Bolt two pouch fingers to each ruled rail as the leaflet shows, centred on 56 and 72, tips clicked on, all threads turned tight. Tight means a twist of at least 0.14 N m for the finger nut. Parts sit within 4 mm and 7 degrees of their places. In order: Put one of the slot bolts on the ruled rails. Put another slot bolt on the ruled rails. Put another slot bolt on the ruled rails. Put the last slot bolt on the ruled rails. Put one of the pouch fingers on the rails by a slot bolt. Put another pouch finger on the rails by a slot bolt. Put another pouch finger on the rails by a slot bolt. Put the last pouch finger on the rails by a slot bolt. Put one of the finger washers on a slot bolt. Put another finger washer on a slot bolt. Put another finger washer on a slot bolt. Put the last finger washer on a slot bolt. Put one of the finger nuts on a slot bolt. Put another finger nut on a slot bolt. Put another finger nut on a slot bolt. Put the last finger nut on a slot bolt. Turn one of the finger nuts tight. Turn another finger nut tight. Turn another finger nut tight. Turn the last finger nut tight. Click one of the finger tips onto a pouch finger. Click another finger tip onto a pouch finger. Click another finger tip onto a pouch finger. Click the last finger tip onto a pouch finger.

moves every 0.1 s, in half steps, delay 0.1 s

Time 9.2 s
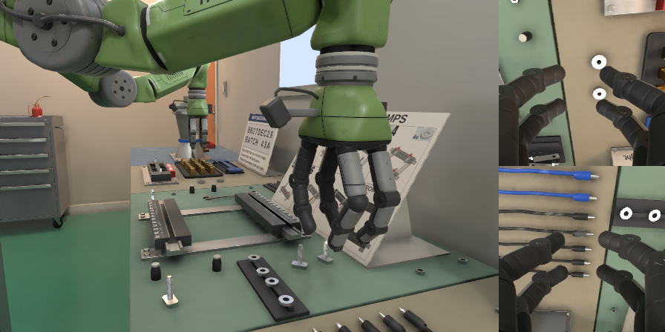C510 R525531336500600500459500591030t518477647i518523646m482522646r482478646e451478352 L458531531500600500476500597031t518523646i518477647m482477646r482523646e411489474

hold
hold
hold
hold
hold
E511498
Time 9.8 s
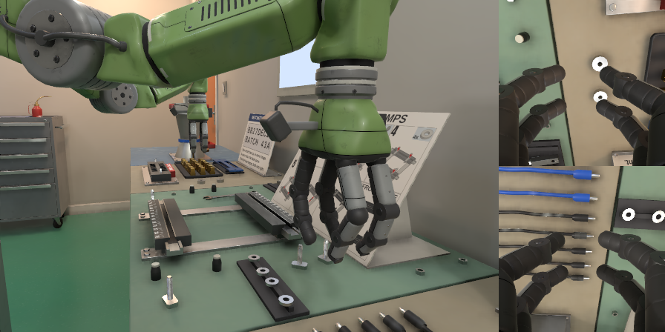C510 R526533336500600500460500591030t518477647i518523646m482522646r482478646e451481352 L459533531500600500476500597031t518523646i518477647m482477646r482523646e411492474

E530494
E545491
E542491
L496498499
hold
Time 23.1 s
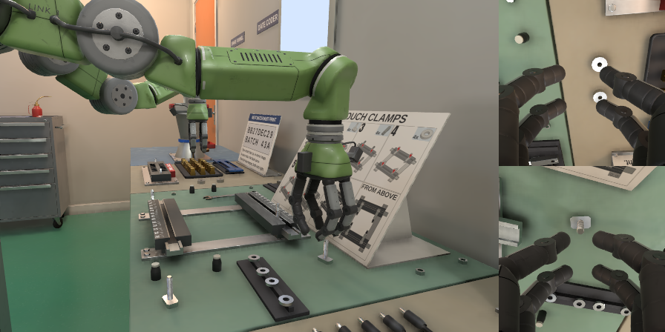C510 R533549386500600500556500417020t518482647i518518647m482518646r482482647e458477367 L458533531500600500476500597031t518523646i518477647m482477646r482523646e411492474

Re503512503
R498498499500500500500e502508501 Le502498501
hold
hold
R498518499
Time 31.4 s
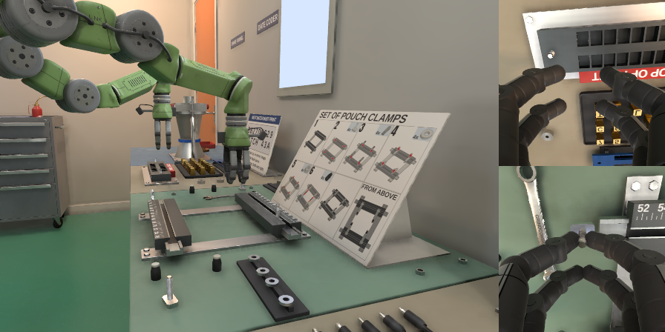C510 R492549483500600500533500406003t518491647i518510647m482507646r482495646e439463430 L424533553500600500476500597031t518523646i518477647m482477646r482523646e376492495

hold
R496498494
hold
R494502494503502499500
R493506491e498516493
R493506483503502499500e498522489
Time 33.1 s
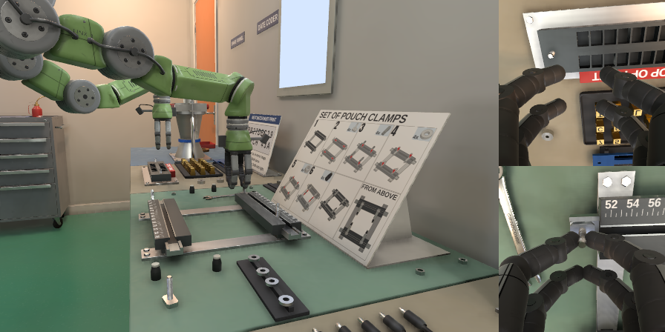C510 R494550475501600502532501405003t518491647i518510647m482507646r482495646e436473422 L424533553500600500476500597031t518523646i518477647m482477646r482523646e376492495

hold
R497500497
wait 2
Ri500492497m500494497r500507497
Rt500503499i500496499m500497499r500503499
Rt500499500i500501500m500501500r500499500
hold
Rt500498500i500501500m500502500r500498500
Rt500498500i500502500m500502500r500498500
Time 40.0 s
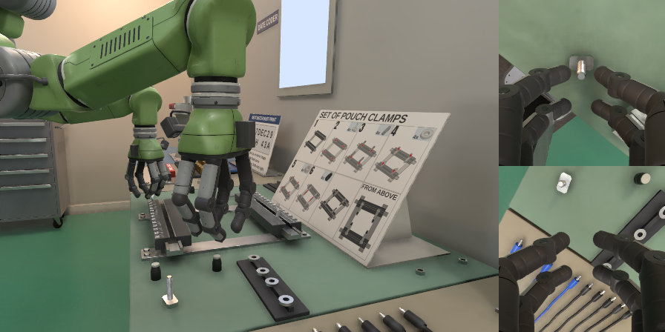C510 R491536353500600500552500585021t518482646i518518647m482518646r482482646e418491372 L432557472500600500590500456020t518518646i518482646m482482647r482518646e354496473

hold
hold
hold
L498502499
Lt500498500i500502500m500503500r500498500
Lt500496500i500504500m500505500r500496500
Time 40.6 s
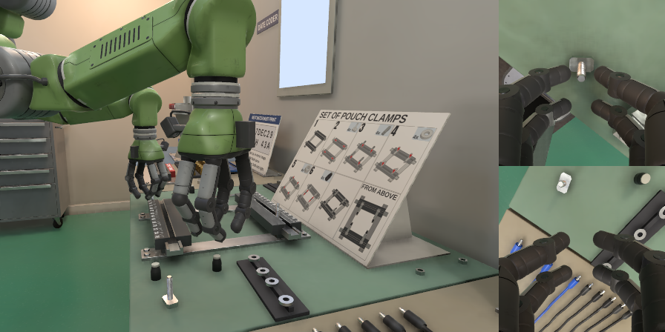C510 R491536353500600500552500585021t518482646i518518647m482518646r482482646e418491372 L432557472500600500590500456020t518518646i518482646m482482647r482518646e354496473

L497500501t500496500m500505500
Lt500496500i500504500m500505500r500496500
Lt500496500i500504500m500505500r500496500
Lt500496500i500504500m500505500r500496500
Lt500496500i500504500m500505500r500496500
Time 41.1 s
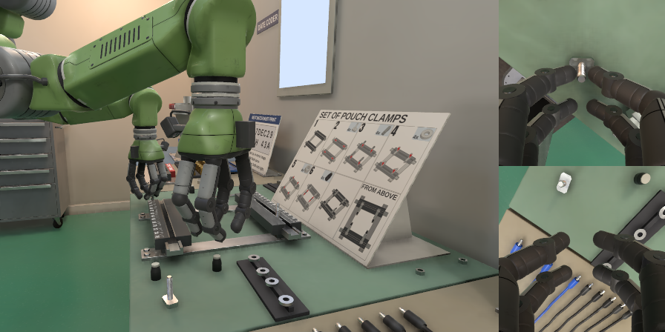C510 R491536353500600500552500585021t518482646i518518647m482518646r482482646e418491372 L432557473500600500590500456009t518512646i518487646m482489647r482512646e354496473

Lt500496500i500504500m500505500r500496500
Lt500501500i500499500m500505500r500496500
Lt500501500i500499500r500496500
Lt500499499i500501499m500501499r500498500
Lt500495499i500507498m500506497r500495498
Lt500492497i500510496m500509495r500492496
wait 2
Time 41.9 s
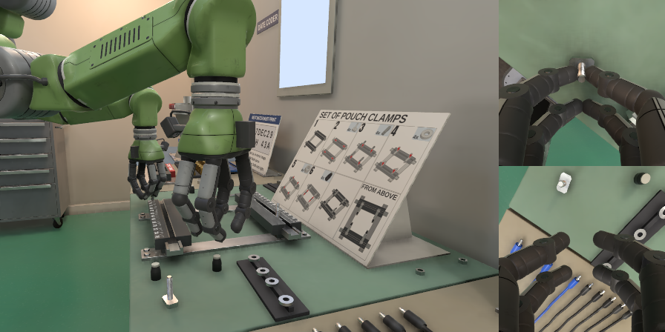C510 R491536353500600500552500585021t518482646i518518647m482518646r482482646e418491372 L432557473500600500590500456004t518509646i518490646m482495646r482507646e354496473

hold
L498496499
L498476499
L499460497500508500500
L504462489500530500500
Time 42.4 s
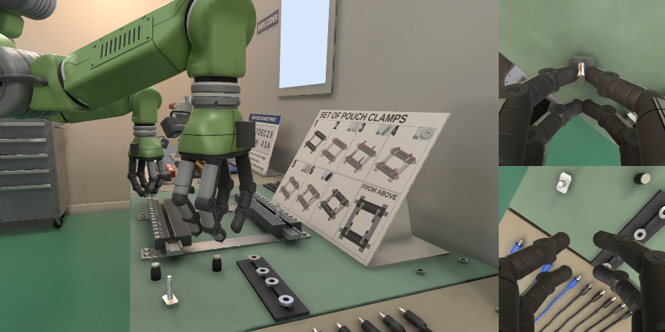C510 R491536353500600500552500585021t518482646i518518647m482518646r482482646e418491372 L432554473500600500590500456003t518509646i518490646m482495646r482507646e354496473

L508476477500550500500
L512488472500562500500
L514494473500564500500
L512496477500560500500
L512496479500554500500
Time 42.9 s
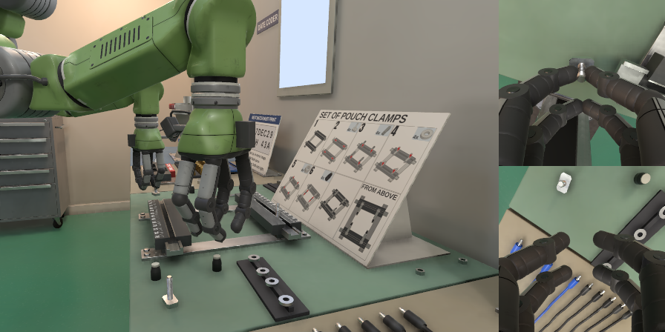C510 R491536353500600500552500585021t518482646i518518647m482518646r482482646e418491372 L435549467500600500559500419003t518509646i518490646m482495646r482507646e357493473

L510496482498544499500
L506496487498532499500
L502498494501516498500
hold
hold
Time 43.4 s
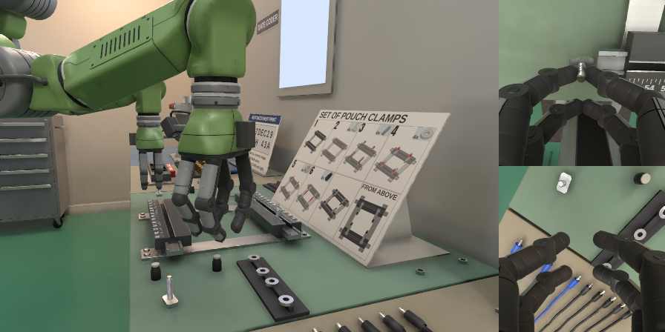C510 R491536353500600500552500585021t518482646i518518647m482518646r482482646e418491372 L438548463500600500533500406003t518509646i518490646m482495646r482507646e360491472

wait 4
L497500501
hold
hold
L497502501
hold
Le511490499
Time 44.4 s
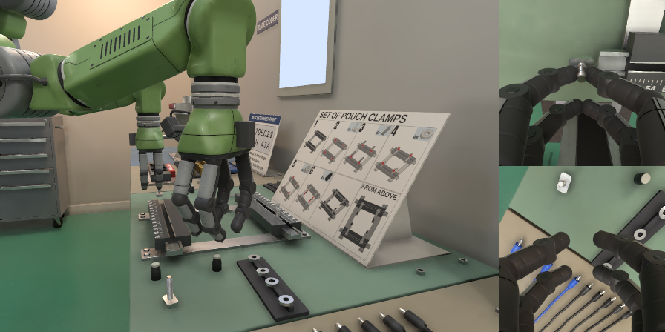C510 R491536353500600500552500585021t518482646i518518647m482518646r482482646e418491372 L438549464500600500533500406003t518509646i518490646m482495646r482507646e360491472

L499504497499500502500
L499508496
L502508488
L505502479
L507500475
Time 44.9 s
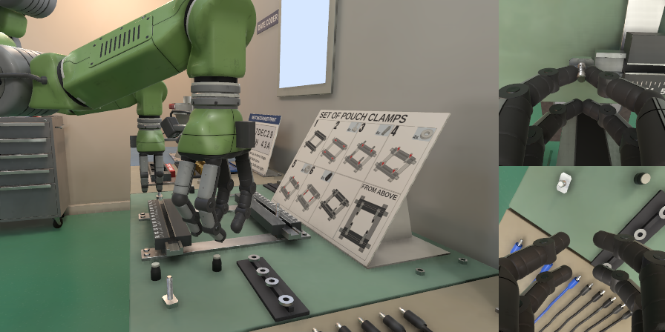C510 R491536353500600500552500585021t518482646i518518647m482518646r482482646e417490372 L439550462499600500533500406003t518509646i518490646m482495646r482507646e361490472

L506500477
L505502479
L505502480
hold
hold
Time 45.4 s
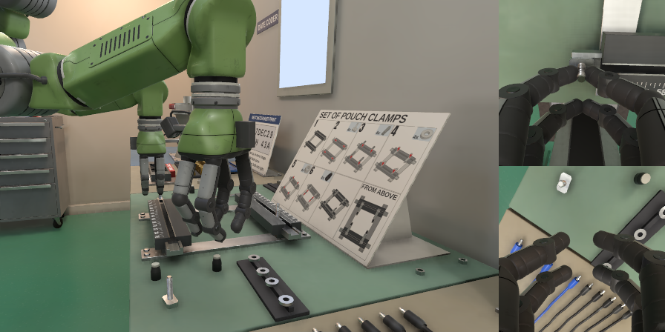C510 R491536353500600500552500585021t518482646i518518647m482518646r482482646e417490372 L441550456499600500533501406003t518509646i518490646m482495646r482507646e364491471

hold
Lt500496499i500507498m500506498r500495498
Lt500499499i500502499m500502499r500498499
Lt500501500i500499500m500499500r500501500
Lt500501500i500499500m500499500r500501500
Lt500502500i500498500m500498500r500502500
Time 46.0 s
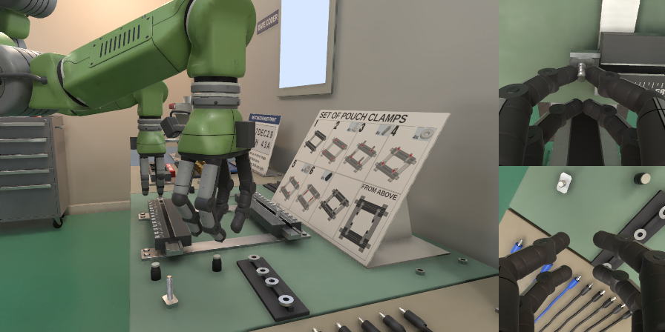C510 R491536353500600500552500585021t518482646i518518647m482518646r482482646e417490372 L441550456499600500533500406005t518510646i518489647m482494646r482508646e364491471

Lt500502500i500498500m500498500r500502500
Lt500505500i500494500m500493500r500507500
Lt500506500i500494500m500490500r500508500
Li500496500m500491500r500507500
Lm500494500
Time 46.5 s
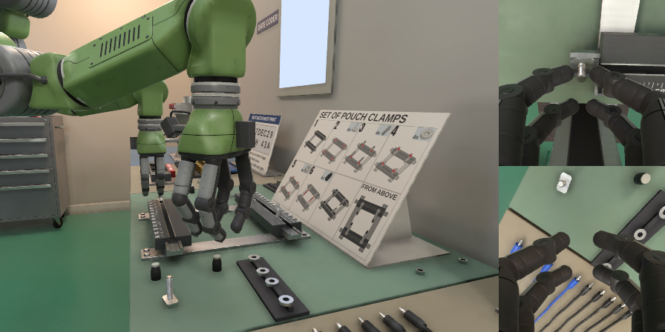C510 R491536353500600500552500585021t518482646i518518647m482518646r482482646e417490372 L441550456499600500533500406016t518515647i518483647m482488646r482514646e364491471

L499502497t500501500
L501508490
L502512482
L505510474
L509504467
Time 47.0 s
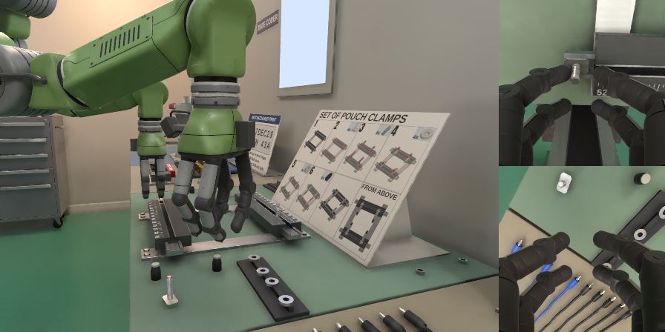C510 R491536353500600500552500585021t518482646i518518647m482518646r482482646e417490372 L441551455499600500533500406020t518518647i518482647m482482646r482518646e365491471

L513500456
L517500445
L517500445
L515498450
L508498471
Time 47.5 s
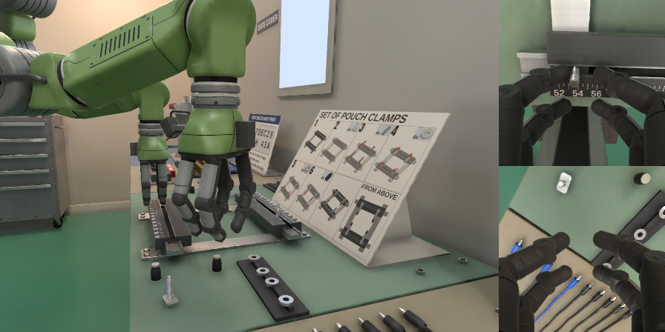C510 R491536353500600500552500585021t518482646i518518647m482518646r482482646e417490372 L445552442499600501533501406020t518518647i518482647m482482646r482518646e372492468

hold
hold
hold
hold
L498474506500498500500
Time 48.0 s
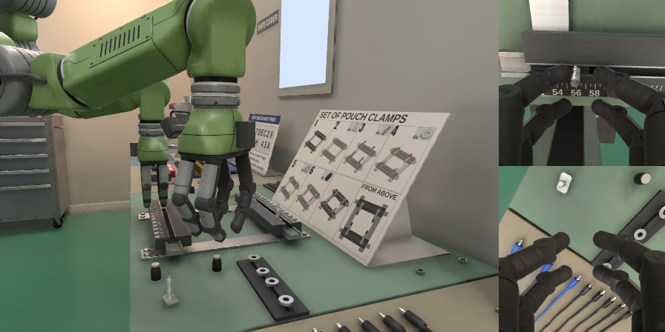C510 R491536353500600500552500585021t518482646i518518647m482518646r482482646e417490372 L447552439499600500533500406020t518518647i518482647m482482646r482518646e374492466

L496448518500496500500
L496446554500484500500
L494462591500472500500
L495470613500466500500
L497472618500464500500
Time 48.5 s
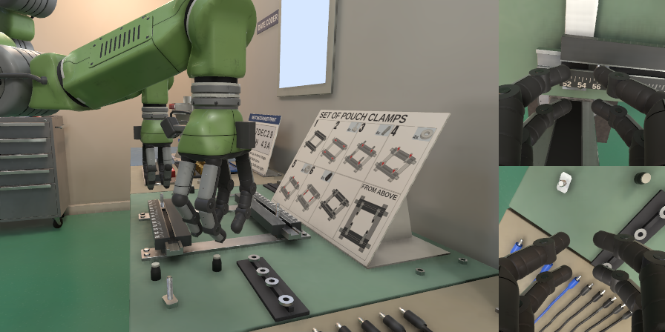C510 R491536353500600500552500585021t518482646i518518647m482518646r482482646e417490372 L446542449500600500543500410020t518518647i518482647m482482646r482518646e371489469

L498474616502464501500
L498476616502464501500
L497476618502464501500
L494476616502464501500
L485480617502464501500
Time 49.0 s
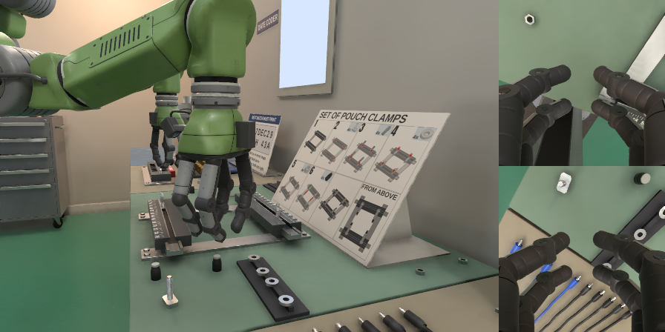C510 R491536353500600500552500585021t518482646i518518647m482518646r482482646e417490372 L447535479500600499570499428020t518518647i518482647m482482646r482518646e369486474

L477486617502462501500
L465494613502462501500
L455498611502462501500
L448504609502464501500
L442506607502464501500
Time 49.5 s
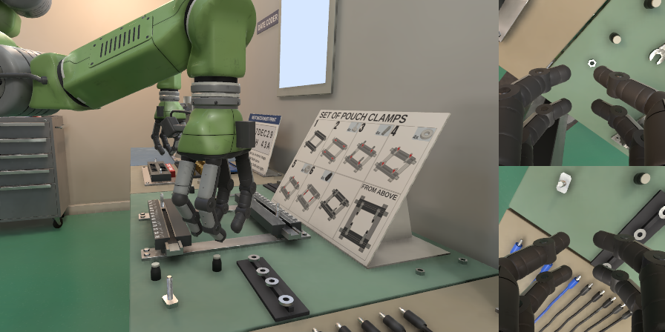C510 R491536353500600500552500585021t518482646i518518647m482518646r482482646e417490372 L440532509500600499590499455020t518518647i518482647m482482646r482518646e370484478

L441508604504464501500
L441510604502464501500
L443510599502466501500
L447508592502468501500
L458506572502476501500
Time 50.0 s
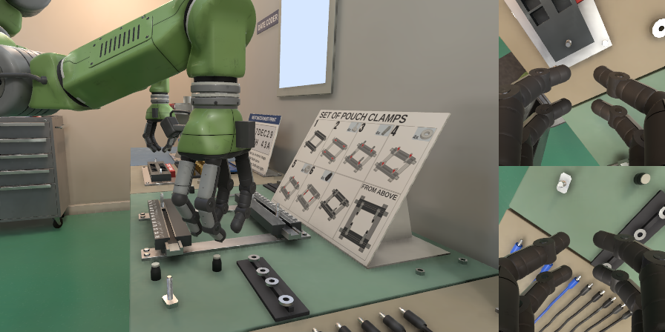C510 R491536353500600500552500585021t518482646i518518647m482518646r482482646e417490372 L426534535500600499599499486020t518518647i518482647m482482646r482518646e369485483

L470506551502484501500
L485502526502492501500
L494502506502496501500
hold
hold
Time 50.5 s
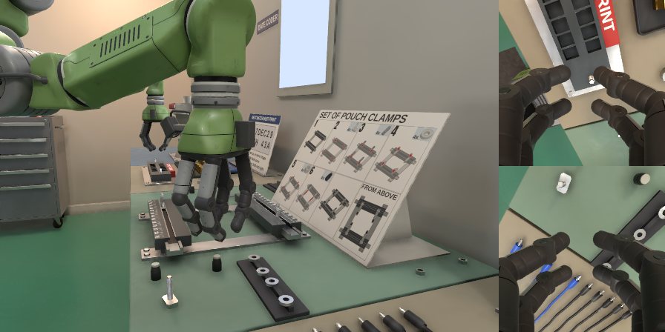C510 R491536353500600500552500585021t518482646i518518647m482518646r482482646e417490372 L419535547500600499600500499020t518518647i518482647m482482646r482518646e370485488

hold
hold
B501497500
B503489500
B506478501
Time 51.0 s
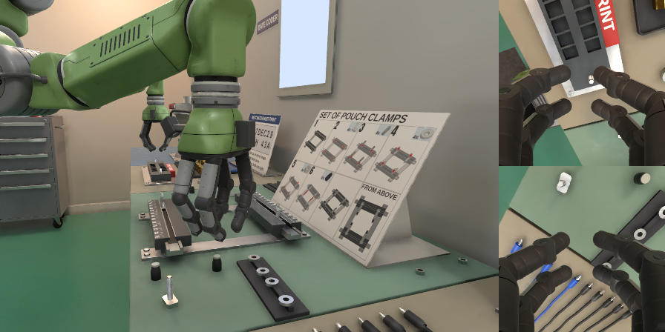C510 R491535353500600500552500585021t518482646i518518647m482518646r482482646e418490372 L420535547500600500600500500020t518518647i518482647m482482646r482518646e370485487

B509466501
B511455501
B514447501
B515443501
B516440501
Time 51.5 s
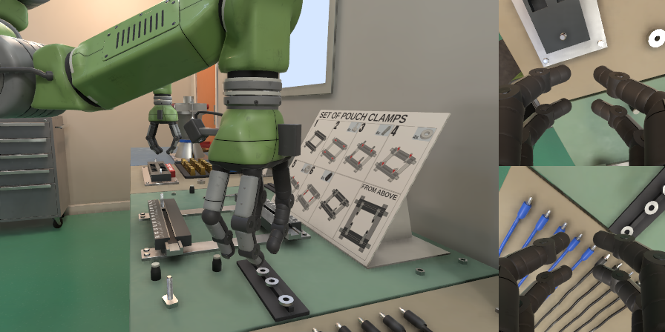C510 R504536335500600500552500586021t518482646i518518647m482518646r482482646e429490356 L432535528500600500600500500020t518518647i518482647m482482646r482518646e381485471

B516440501
L496500501 B515443501
B513448501
B511455501
B509465501
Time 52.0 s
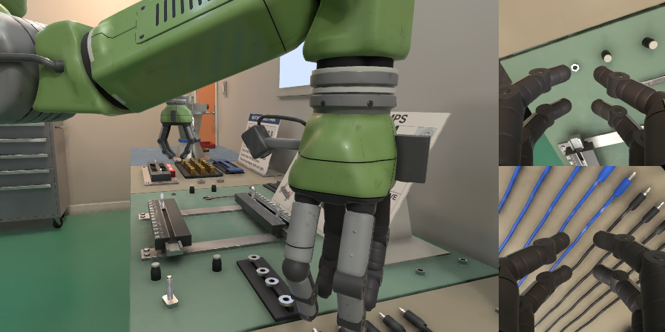C510 R520536311500600500552500586021t518482646i518518647m482518646r482482646e446490330 L447534505500600500600500500020t518518647i518482647m482482646r482518646e398485446

B506477500
B504488500
hold
hold
hold
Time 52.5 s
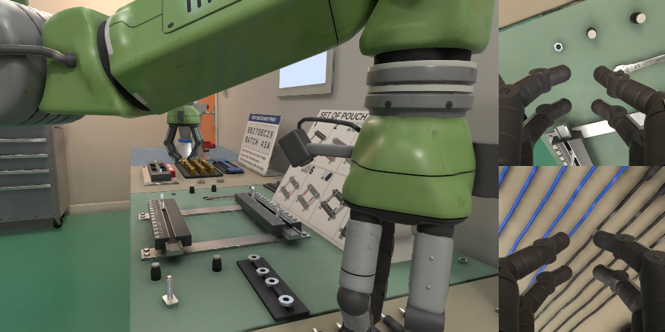C510 R527536303500600500551500586021t518482646i518518647m482518646r482482646e453490321 L453535496500600500600500500020t518518647i518482647m482482646r482518646e405485437

hold
hold
hold
hold
hold
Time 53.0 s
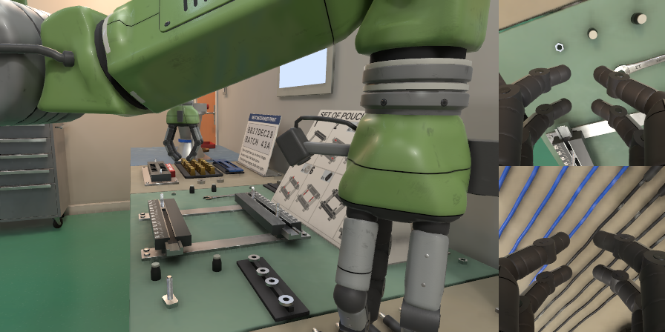C510 R527536302500600500551500586021t518482646i518518647m482518646r482482646e454490321 L453535496500600500600500500020t518518647i518482647m482482646r482518646e405485437

hold
R501498532500490500500
R507498564500478500500
R513500596500468500500
R512500615500462500500
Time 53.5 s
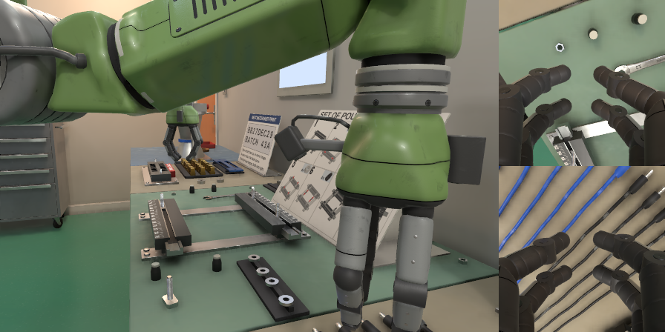C510 R528536311500600500542500591021t518482646i518518647m482518646r482482646e454490323 L453535496500600500600500500020t518518647i518482647m482482646r482518646e405485437

R498502625500454500500
R476506621501450498500
R446514604503450499500
R417522583502450501500
R397526563502452501500e415530502 Le502498501
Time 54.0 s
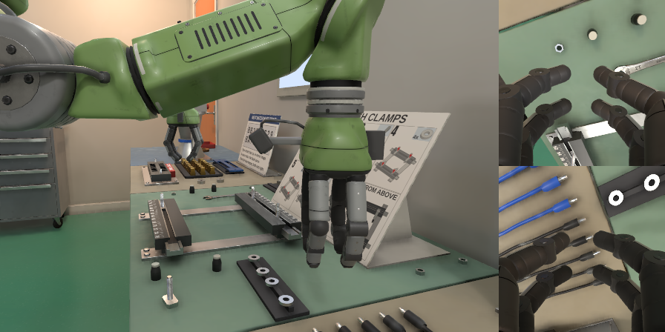C510 R524537339500600499506501600021t518482646i518518647m482518646r482482646e449492331 L453535496500600500600500500020t518518647i518482647m482482646r482518646e405485437

R388528547502456501500
R384530540501458503500
R385528538501458503500
R390528535501460503500
R398526530501464503500
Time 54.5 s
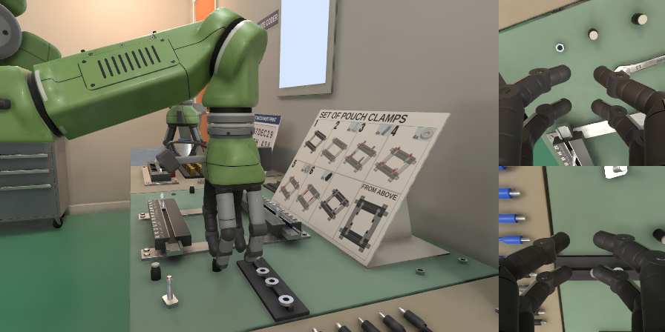C510 R493545354501600499462501593021t518482646i518518647m482518646r482482646e425498328 L453535496500600500600500500020t518518647i518482647m482482646r482518646e405485437

R420520522501472503500
R443514516502480501500
R469508508
hold
R498500499501500503500
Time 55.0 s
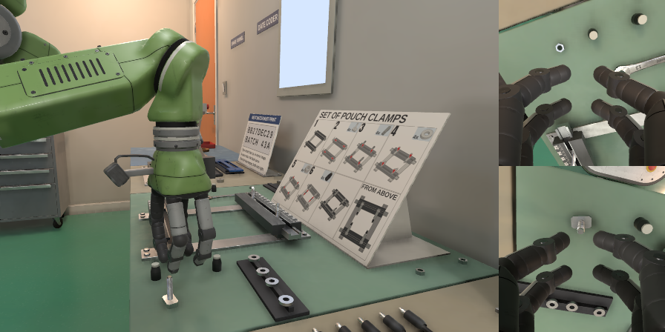C510 R478549359501600499446501584021t518482646i518518647m482518646r482482646e412498320 L453535496500600500600500500020t518518647i518482647m482482646r482518646e405485437

hold
hold
hold
hold
R499500496
hold
